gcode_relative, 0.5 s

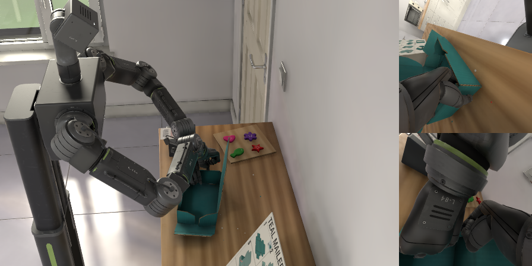R 468 98 76, 14 -7 -99, 55 83 2, 0, tips 17 36 68, 15 37 103, 5 36 63, -8 34 56, -19 33 50. L 407 108 22, 28 17 -95, 9 97 20, 8, tips 13 -34 104, 17 -53 105, 4 -56 104, -10 -53 101, -23 -75 92. Base. Camera 363 -1424 1397, 4 80 -60, 100 -6 -2

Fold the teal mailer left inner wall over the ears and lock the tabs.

T1 M100 (index) -0.1 1.8 0.3
T2 G91 G1 X0.0 Y0.0 Z0.0 A0.0 B0.0 C0.0 S5.9
T2 M100 (thumb) 0.0 1.4 1.2
T2 M100 (index) 0.0 -1.1 1.0
T2 M100 (middle) 0.0 -1.6 0.8
T2 M100 (ring) 0.2 -2.0 0.3
